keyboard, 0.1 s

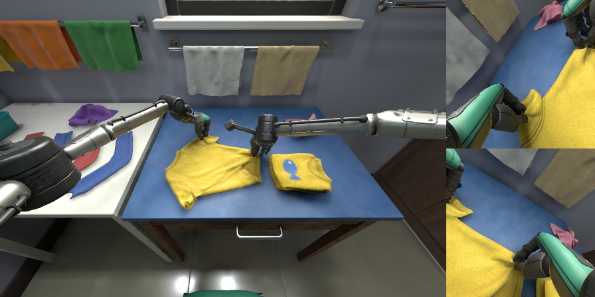R 121 451 424, -4 100 1, 31 0 95, 0, tips 14 40 125, 22 51 126, 7 52 126, -13 47 122, -28 48 109. L -83 451 517, 0 100 0, -63 -1 -78, 0, tips 14 -37 125, 21 -51 126, 4 -50 126, -13 -47 121, -28 -49 109. Base. Head 0 33. Camera 1218, 0 71 70, 100 0 0

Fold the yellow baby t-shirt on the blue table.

R> a1 r8 q1 l1 L> a2 r6 q2 middle 0 1 0
